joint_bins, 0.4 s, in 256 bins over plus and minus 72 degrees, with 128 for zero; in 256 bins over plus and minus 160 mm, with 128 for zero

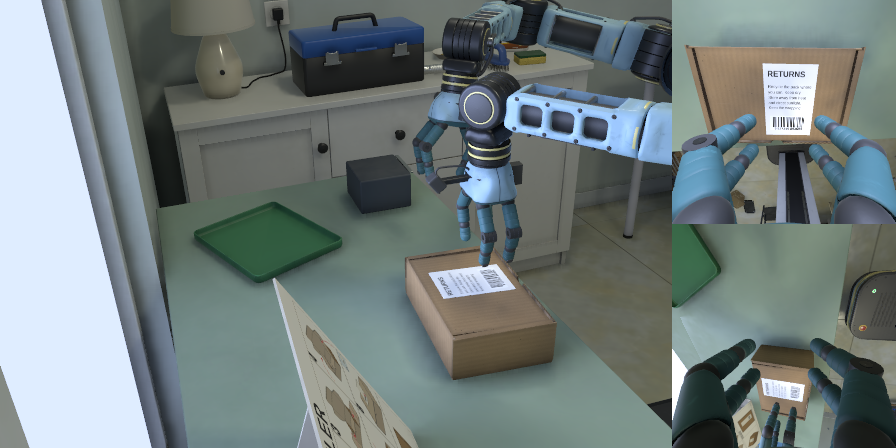R joints 107 49 -96 100 -82 79 53, 528 -171 170, 22 16 -96, -98 6 -21, 56, tips 19 -37 132, 19 35 132, -19 35 132, -19 -35 132. L joints 100 11 -94 63 -80 92 -41, 549 36 137, -1 0 -100, -6 -100 0, 60, tips 18 39 131, 19 -37 131, -19 -37 131, -19 37 131. Torso joints 612. Base. Camera 968 875 661, -20 -87 -46, -97 25 -6

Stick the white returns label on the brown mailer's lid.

128 128 128 128 128 128 128 182 128 128 128 128 128 128 128 128 128 128 128 128 131 154 131 150 128 127 132 182 128 128 128 128 128 128 128 128 128 128 128 128 128 128 128 128
